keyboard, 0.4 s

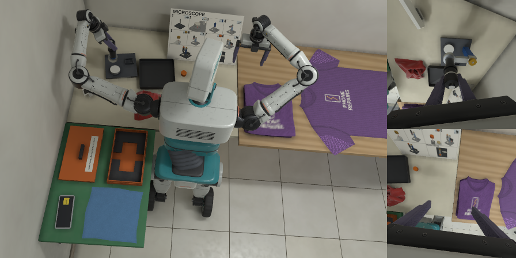R 420 1427 1163, 0 100 0, 100 0 -8, 128. L -264 1552 1313, 42 90 15, -35 0 94, 37. Base. Camera 1789, 9 88 47, 99 -10 0

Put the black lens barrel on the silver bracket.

L> f3 s1 x10
